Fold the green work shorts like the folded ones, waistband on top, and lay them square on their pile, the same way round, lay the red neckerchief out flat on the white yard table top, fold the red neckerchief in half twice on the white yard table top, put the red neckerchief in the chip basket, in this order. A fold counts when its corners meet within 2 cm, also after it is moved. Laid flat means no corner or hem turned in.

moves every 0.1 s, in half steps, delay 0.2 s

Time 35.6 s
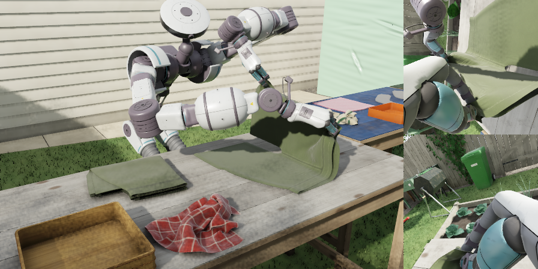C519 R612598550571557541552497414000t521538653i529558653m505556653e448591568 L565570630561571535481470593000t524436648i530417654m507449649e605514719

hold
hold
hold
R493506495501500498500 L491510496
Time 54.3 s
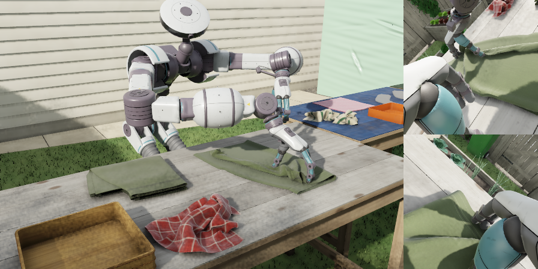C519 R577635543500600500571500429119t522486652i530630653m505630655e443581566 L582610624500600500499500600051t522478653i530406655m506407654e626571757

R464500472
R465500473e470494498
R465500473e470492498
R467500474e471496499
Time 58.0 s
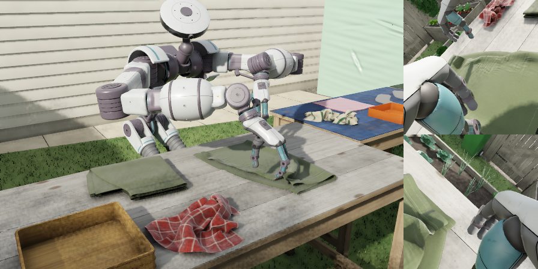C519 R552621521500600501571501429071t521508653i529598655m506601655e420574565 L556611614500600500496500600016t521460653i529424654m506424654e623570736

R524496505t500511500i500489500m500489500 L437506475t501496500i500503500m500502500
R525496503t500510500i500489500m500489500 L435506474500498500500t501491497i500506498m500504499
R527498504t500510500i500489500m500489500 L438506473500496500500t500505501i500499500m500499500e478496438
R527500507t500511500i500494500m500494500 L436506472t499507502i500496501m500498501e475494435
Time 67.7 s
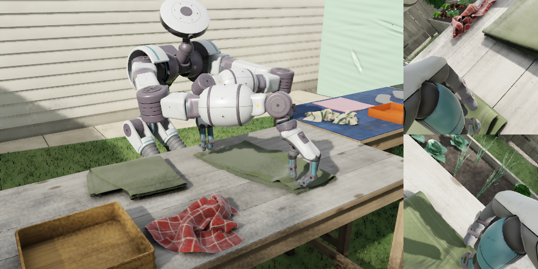C519 R576629520489598518570520432014t522541654i530575654m506576654e456577567 L500630598500600500482500598014t521459653i530425655m506424655e596582683

R476480495498502499500t500491500i500508500m500508500 L531478515500498500500t500508500i500492500m500492500
R462464495495502497500t500489500i500511500m500510500 L553464523t500510500i500490500m500490500
R453456496495500497500t500489500i500511500m500511500 L566454527500498500500t500511500i500489500m500489500
R444454499495500497500t500489500i500511500m500511500e434478490 L576452527500498500500t500512500i500489500m500489500e546470562
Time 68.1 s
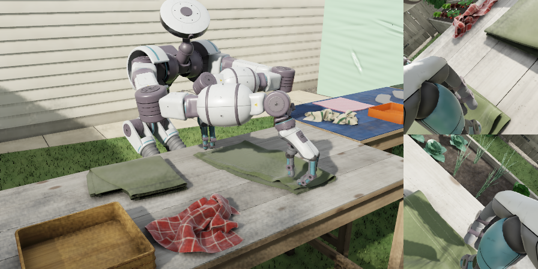C519 R574628519489598517570520431023t522536653i530580654m506580654e453577567 L502628599500600500482500598022t521463653i530420655m506421655e598580685

R442456506495502497500t500489500i500511500m500511500 L577454523500496500500t500512500i500489500m500489500e545470564
R439460513495502497500t500488500i500511500m500511500 L581458518t500512500i500489500m500489500e541472563
R439464520495500497500t500488500i500511500m500511500 L583462515500496500500t500512500i500489500m500489500e539478567
R438472532495500497500t500488500i500511500m500511500 L587470512t500512500i500489500m500489500
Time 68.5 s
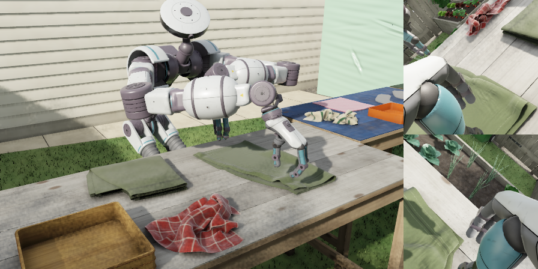C519 R564619519492599513570515430050t521523653i530593654m506593654e440573565 L517619604500600500480500598049t521477653i530407655m506407655e607575697

R438478542493502495500t500488500i500511500m500511500 L590476505500496500500t500512500i500489500m500489500
R436490553495502497500t500488500i500511500m500512500 L590490498501494498500t500511500i500489500m500488500
R436496560495502497500t500489500i500511500m500511500 L590496490501494498500t501511500i500489500m500489500
R438500566497502498500 L586500485500494500500e515496540
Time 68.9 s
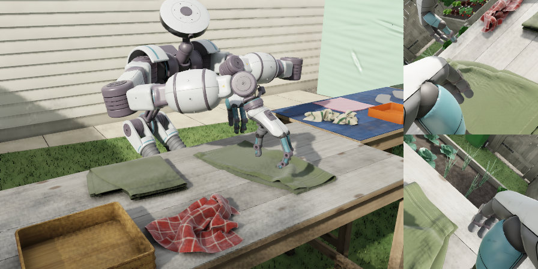C519 R552613525496600508569509429078t521509653i530607655m506607654e424572565 L534612606500600499478501598078t521491653i530393655m506393655e615572711

R439502572498502499500e428496512 L582500482500494500500e513496534
R442502574497502500500e432492513 L577500478500494500500t500501500e510496527
R444500576498502499500e435494515 L573500476
R447502578498502499500e440496516 L567500474500496500500
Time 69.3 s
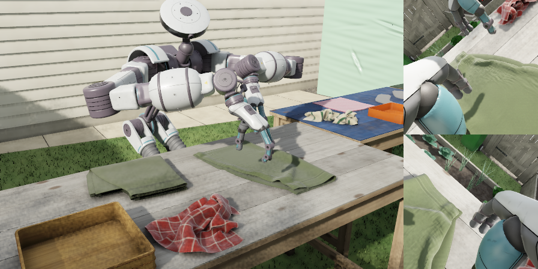C519 R539612537498600504568504427100t521498653i530618655m506618654e408572567 L551612604500600500474500597099t522502653i530382655m506382655e618572719

R450502577498502499500 L564500472500494500500
R456500572 L556500473
R462500564500500500500 L547500475498496499500
R472500549500500500500 L536500481
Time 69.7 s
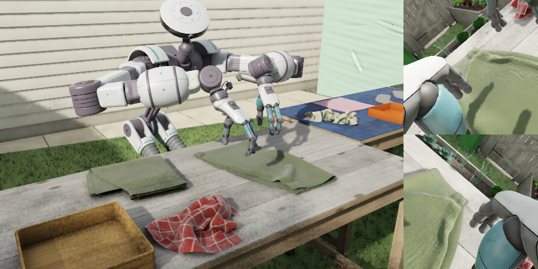C519 R528612553500600501567501426100t521497653i530618655m506618654e395571570 L565612599499600500471499596100t521502653i530382655m506382655e619572722

R481502533 L525500486
R490500517 L513500492
hold
R500500500500500500500
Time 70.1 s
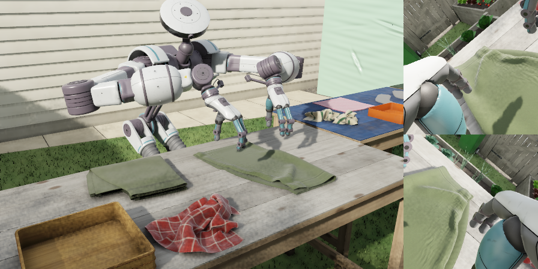C519 R522612563500600500567500426100t521497653i530618655m506618654e389571572 L573612595500600500469500595100t521502653i530382655m506382655e619572722

hold
hold
R503512500t500504500i500496500m500496500 L498510499500498500500t500497500i500502500m500503500
R504524501t500505500i500495500m500495500 L496522495500496500500t500496500i500503500m500505500
R509538501t500505500i500495500m500495500 L493538493500494500500t500496500e495512489
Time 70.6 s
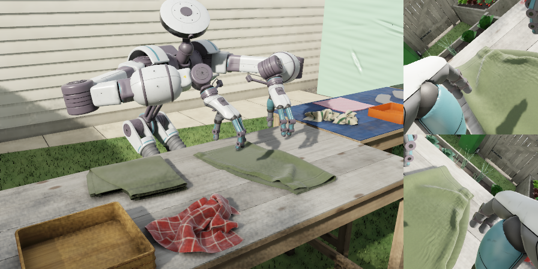C519 R522612564500600500567500426100t521497653i530618655m506618654e389571572 L573612594500600500469500595100t521502653i530382655m506382655e619572722

R512542501500502500500t500507501i500495501 L493546490500492500500t500496500i500503500m500503500
R512546501t500501500i500499500 L491550491500490500500t500501500i500499500m500500499
R510548503e507510497 L491548491500490500500t500494500i500503500m500502499
R510548503e507508497 L494548491501492498500t499500500i500499500m500501500
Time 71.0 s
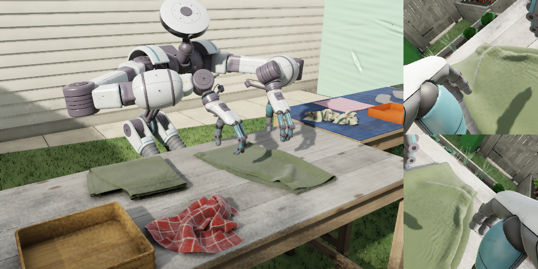C519 R523618564500600500567500426089t521503653i530612655m506613654e390573572 L572618593500600500465500594091t522498654i530385655m506387655e619575721

R510548503 L494548491501492498500t500501500
R512544501500502500500 L493544493500492500500t500501500i500501500
R509538501 L493538493500492500500
R507528500 L495530494e496510492
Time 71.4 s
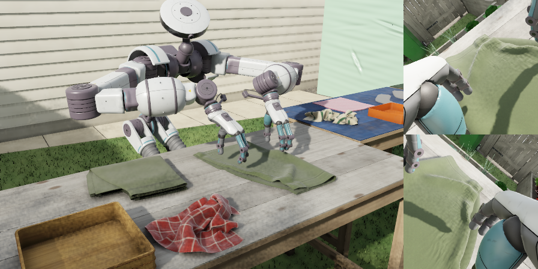C519 R525628564500600500566500425089t521503653i530612655m506613654e392575572 L571628591500600501460500591089t521496654i530385655m506388654e617580718

R504520501 L498520496498496499500
L498510499
hold
hold
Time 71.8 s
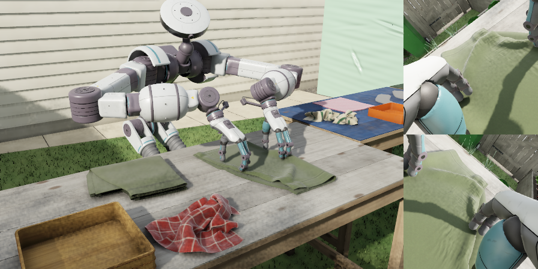C519 R527634564500600500566500425089t521503653i530612655m506613654e394578571 L570634590500600500456500590088t522496654i530387655m506388654e616583716

R500500500
hold
R500502500 L500502500
R500506500 L500504500
R500508500 L500508500
R500510500 L501510498
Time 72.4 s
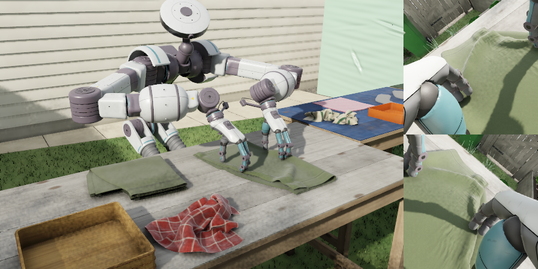C519 R527635564500600500566500425089t521503653i530612655m506613654e394578571 L570635590500600500455500590088t522496654i530387655m506388654e616584716

R500510500 L500510500i500499500
R500510500 L500510500t500496500i500501500m500502500
R500510500t500501500 L500510500t500492500i500504500m500503500
R500510500 L500510500t500490500i500506500m500504500
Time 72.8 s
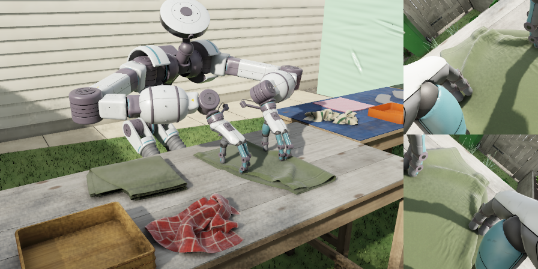C519 R527637565500600500566500425089t521503653i530613655m506613654e394579571 L570636590500600500455500590088t522496654i530387655m506388654e616585716

R500510500 L500510500t500493500m500504500
Ri500499500 Lt500496500m500504500
Lt500498500m500504500
Rm500499500 Lt500499500
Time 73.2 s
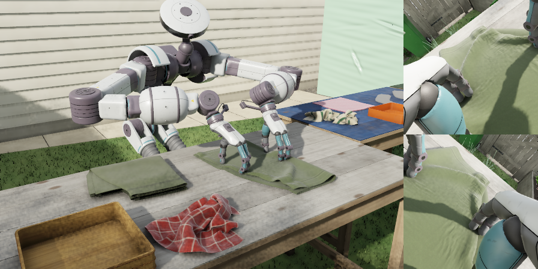C519 R527637565500600500566500425089t521503653i530613654m506613654e394579571 L570637590501600499455501590078t521489654i530391655m506391654e616585716

R500510500 L502512501t500499500i500501500
L502510501t500500499
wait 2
Lt500500501m500503500
Rt501502500 Lt500499501
Rm500499501
Rt501503500i500497500m500498500 Lt500497500i500503500m500503500
Rt500506500i500494500m500494500 Lt500488500i500509500m500506500
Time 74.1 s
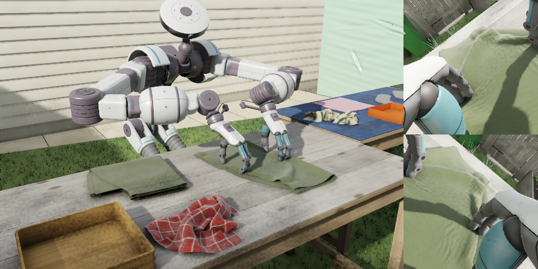C519 R527637565500600500566500425089t521503653i530613654m506613654e394579571 L570637590501600499456501590077t522490653i530391655m506393654e616586716

R500512500t500509500i500491500m500491500 Lt501477498i500516499m500510499
Rt500512500i500488500m500489500 Lt502469496i500520499m500512499
Rt501513500i500487500m500488500 Lt502471494i500520497m500513498
R500510497t501513500i500487500m500488500 L501510498t501477494i500519496m500514498
Rt501512500i500488500m500488500 Lt501484496i500517497m500514499
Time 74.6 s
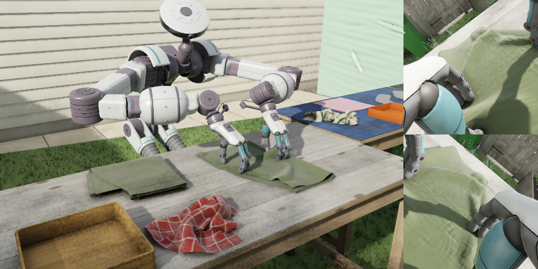C519 R527637565500600500566500425077t521508653i530606654m506605654e394579571 L570637590500600499456501590048t522472652i530404654m506402653e616586716

Rt500511500i500489500m500495500 L501508498t500489498i500513498m500511500
Rt500510500i500495500m500495500 L500508500t500495500i500506500m500508500
Rt500509500i500495500m500496500 Lt499501501i500502500m500506500
R498510499t501504500m500497500 Lt499504502i500500501m500504501
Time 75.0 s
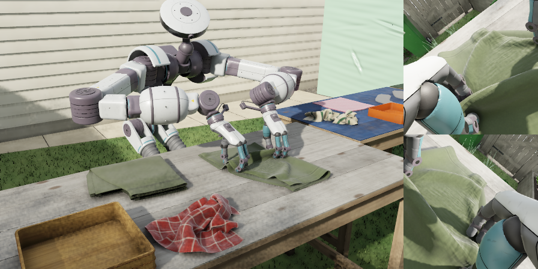C519 R527637565500600500566500425053t521519653i530594654m506592654e394579571 L570638590501600499456501590010t524451648i530423651m506417652e616586716

Rt501515498i499487498m500493499 L503510500t499506502i500499501
Rt502526494i499480496m500490497 Lt499507503i500498502
Rt502528493i499479495m500489497 Lt499506502i500497501m500501501
Rt501516496i500487497m500492498 Lt499506502i500496501
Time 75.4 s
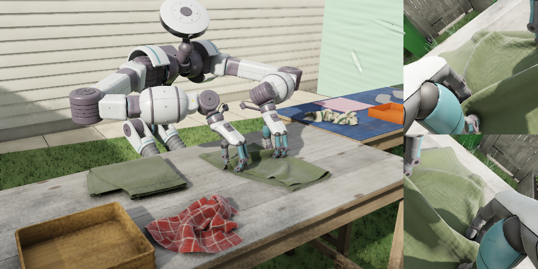C519 R527637565500600500566500425043t521526653i530590655m506588654e394579571 L570638590501600499456501590011t523454650i530424652m506421653e616586716

R500508500t500501501i500496500m500496501
R500508500t500494502i500500501 Lt499505502
R500510500t499493502i500501501 Lt499505502
Rt499494502i500501501 L500510500
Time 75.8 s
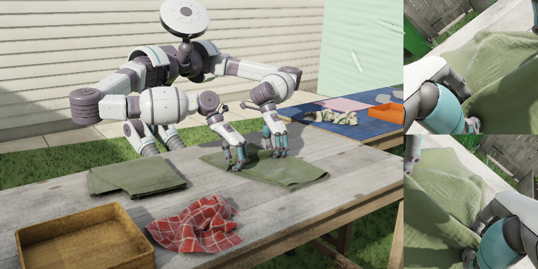C519 R527638565500600500566500425009t523546649i530574652m506577652e394579571 L570638590501600499456501590015t522457651i530422653m506421653e616586716

Rt499494503i500502502m500500501 Lt499505501i500497501
Rt500494502i500503502
Rm500499501
Rt500496501i500502501
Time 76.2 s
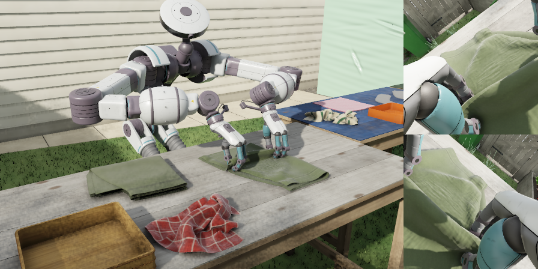C519 R527637565501600500566499425013t522541651i530574653m506576653e394579571 L570637590501600499456501590017t522459652i530421653m506421654e616586716

Rt500496501
hold
R498510499 Lt500504501
hold
Rt500496501i500503501
R500512500
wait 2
Rt500503500i500499500m500497499 Lt500497500i500502500m500503500
Rt501513497i500492498m500494498 Lt501487497i500509498m500506499
R500510500t502523493i500486495m501491497 Lt502477492i500515495m500509497
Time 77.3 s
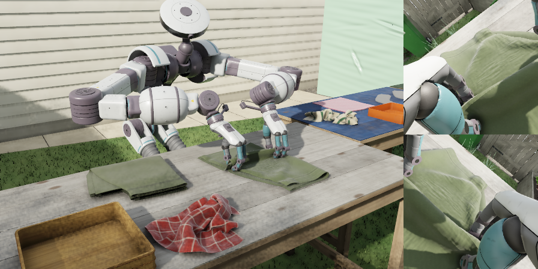C519 R527637565500600500566499425016t522538652i529574653m506576654e394579571 L570637590501600499456501590018t522460652i530421654m506421654e616586716

Rt503525491i500484494m501491497 Lt503475491i500516495m500510497
R498510499i500485494m501492497
Ri499484494
Rt502521492m500493497 Lt502480492i500513496m501507498
